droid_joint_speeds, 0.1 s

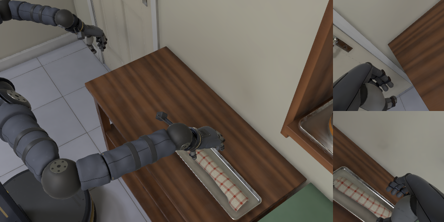R joints 37 99 -44 83 106 -44 -13, 472 -638 989, 6 -1 -100, 100 -8 7, 60, tips 15 9 124, 21 84 125, 4 84 125, -12 85 122, -28 87 110. L joints 72 34 -77 106 44 -78 61, 568 76 915, 0 0 -100, -98 18 0, 18, tips 15 -30 125, 21 -64 126, 4 -64 126, -12 -64 122, -27 -66 109. Torso joints 663. Base. Camera -47 -1044 1955, 43 48 -76, 73 -69 -2

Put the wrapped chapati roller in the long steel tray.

[0.00, -0.01, 0.02, -0.02, 0.00, -0.03, -0.01, 0.37, 0.000, 0.000, 0.000, 0.000, 0.000, 0.000, 0.000, 0.000, 0.000, 0.000, 0.000, 0.000, 0.000, 0.000, 0.000, 0.00, -0.02, 0.00, -0.02, 0.00, 0.00, 0.00, 0.81, 0.000, 0.000, 0.000, 0.000, 0.000, 0.000, 0.000, 0.000, 0.000, 0.000, 0.000, 0.000, 0.000, 0.000, 0.000, 0.000, 0.000, 0.000, 0.00]
